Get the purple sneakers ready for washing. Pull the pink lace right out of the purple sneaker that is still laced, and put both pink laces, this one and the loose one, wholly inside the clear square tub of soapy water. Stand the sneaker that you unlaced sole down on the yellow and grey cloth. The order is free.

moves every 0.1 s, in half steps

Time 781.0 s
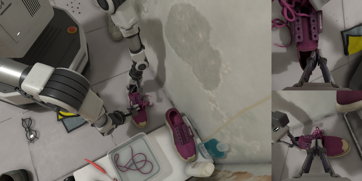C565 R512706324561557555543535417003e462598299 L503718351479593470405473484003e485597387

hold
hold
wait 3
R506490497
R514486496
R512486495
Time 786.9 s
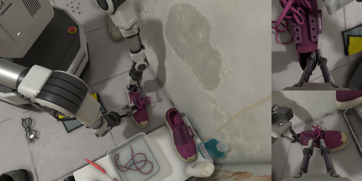C565 R507706322561556556543536417020e461597296 L503718351480593471405474483003e484597387

R517504510500500500497
R530510519
R528516520
R516518512
R508522507
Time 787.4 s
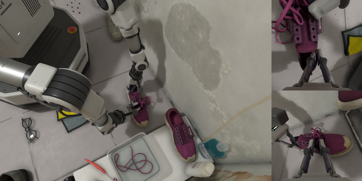C565 R512708325561556556543536417017e462601300 L503718351480593471405474482003e484597387

R503524504 L496502500
R500518504
hold
hold
R500504504
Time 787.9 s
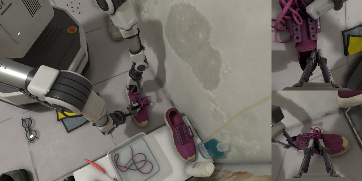C565 R512712325562556555543535417016e462604300 L503718351479594472406473481004e484597387

hold
hold
hold
hold
hold
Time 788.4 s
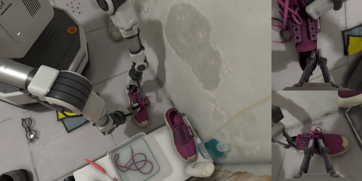C565 R512712325562556555543535417016e462604300 L503718351479594472406473481004e484597387

hold
hold
R502500505
R506498506
hold
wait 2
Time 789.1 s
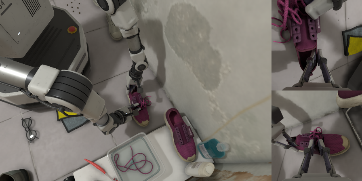C565 R513711326561557555542536417016e463604300 L503718351479593471406473480004e485597387

hold
R502500505500498500483
hold
hold
R501500503501500498500
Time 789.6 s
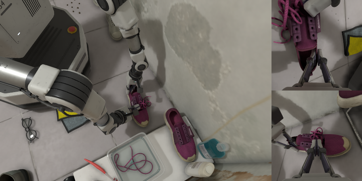C565 R513712326561557556543535417001e463603301 L503718351479593471406473481004e485597387

hold
hold
hold
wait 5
R503500504500500500516
hold
